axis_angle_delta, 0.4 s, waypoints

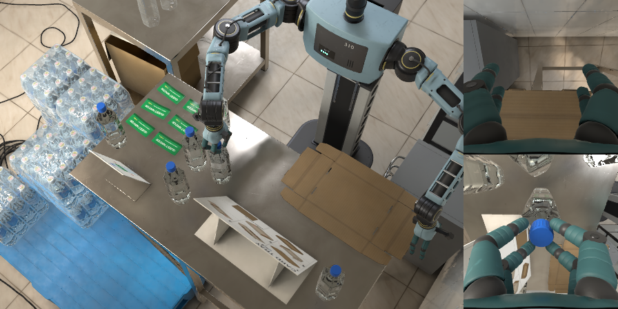R 601 -180 263, 0 0 -100, -100 2 0, 26, tips 20 -23 130, 19 19 130, -19 15 130, -19 -16 130. L 406 576 49, -1 25 -97, 100 -4 -2, 110, tips 19 63 131, 19 -63 131, -19 -63 131, -19 63 131. Base. Camera 1236 439 1840, -35 -31 -88, -59 81 -5

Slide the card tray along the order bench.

right position: 0.1 0.0 2.5; rotation: -0.48 0.87 0.01 0.2; gripper: 4.6; thumb: -0.1 -0.7 0.1; index: 0.0 1.1 0.2; middle: 0.0 1.2 0.1; ring: 0.0 -1.1 0.1
left position: 0.2 -0.3 -3.5; rotation: 0.32 -0.43 -0.84 0.6; gripper: 11.0; thumb: 0.0 0.0 0.0; index: 0.0 -0.1 0.0; middle: 0.0 0.0 0.0; ring: 0.0 -0.1 0.0
base: 0.0 0.0 0.0
